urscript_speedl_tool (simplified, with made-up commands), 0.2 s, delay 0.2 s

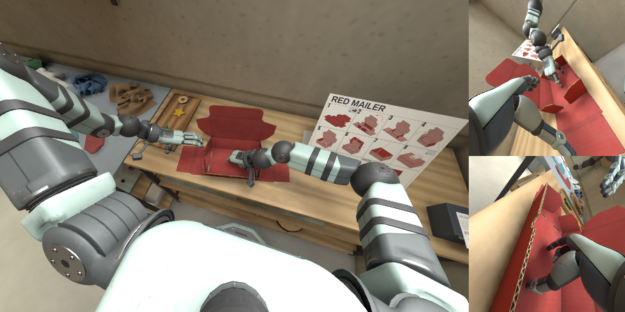R 14 669 312, 6 99 11, -86 0 50, 47, tips 11 -1 104, 13 80 105, 5 37 63, -8 34 55. L -186 564 326, 24 97 1, -97 24 -10, 81, tips 12 30 89, 18 -109 91, 3 -110 91, -11 -110 89. Base. Head 17 62. Camera 1462, 0 88 47, 100 0 0

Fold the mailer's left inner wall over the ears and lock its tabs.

right: speedl(in_tool([0.000, 0.000, 0.000, 0.00, 0.00, 0.00]), a=5)
right: rq_move(153)
right: set_thumb([0.000, 0.000, 0.000])
right: set_index([0.000, 0.000, 0.000])
right: set_middle([0.000, 0.000, 0.000])
right: set_ring([0.000, 0.000, 0.000])
left: speedl(in_tool([-0.020, 0.007, -0.003, -0.12, -0.15, 0.12]), a=5)
left: rq_move(0)
left: set_thumb([0.000, 0.000, 0.000])
left: set_index([0.000, 0.000, 0.000])
left: set_middle([0.000, 0.000, 0.000])
left: set_ring([0.000, 0.000, 0.000])
set_base([0.000, 0.000, 0.00])
set_head([0.00, 0.00])
